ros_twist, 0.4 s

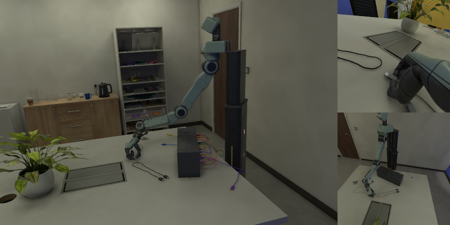R 545 420 747, -32 18 -93, 49 87 1, 4, tips 23 38 127, 24 69 130, 8 52 88, -13 49 78. Base. Camera -530 1866 1574, 45 -85 -26, -89 -45 -5

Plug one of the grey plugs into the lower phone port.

twist: {linear: {x: 0.000, y: 0.000, z: 0.000}, angular: {x: 0.00, y: 0.00, z: 0.00}}
gripper: {position: 0.000}
thumb: {thumb_x: 0.002, thumb_y: 0.004, thumb_z: 0.001}
index: {index_x: 0.001, index_y: -0.005, index_z: 0.000}
middle: {middle_x: 0.000, middle_y: 0.000, middle_z: -0.011}
ring: {ring_x: 0.000, ring_y: 0.000, ring_z: -0.006}
cmd_vel: {linear: {x: 0.000, y: 0.000}, angular: {z: 0.000}}
